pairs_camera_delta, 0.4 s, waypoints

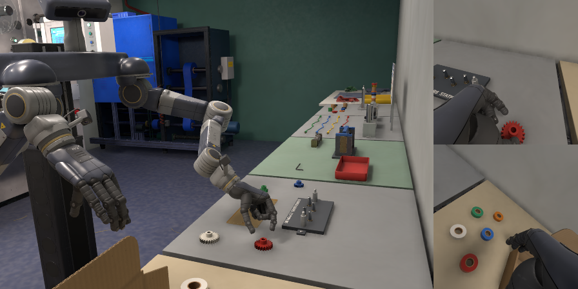R -221 132 682, 4 97 23, 91 5 -40, 96, tips 15 -12 123, 21 106 124, 4 106 125, -13 107 122, -28 104 102. L 121 221 981, 16 90 -41, -98 9 -19, 24, tips 15 -19 125, 15 -74 125, 6 -44 74, -10 -41 66, -22 -40 60. Base. Camera 493, -5 -97 -23

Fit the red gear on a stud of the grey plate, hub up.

R: position x=+0 y=+0 z=+0 | L: position x=+2 y=+23 z=-3 grip=-13 thumb thumb_x=+0 thumb_y=-10 thumb_z=+0 index index_x=+0 index_y=+9 index_z=+0 middle middle_x=+0 middle_y=+0 middle_z=+0 ring ring_x=+0 ring_y=+0 ring_z=+0 little little_x=+0 little_y=+0 little_z=+0 | base forward=+0 left=+0 turn_left=+0.0
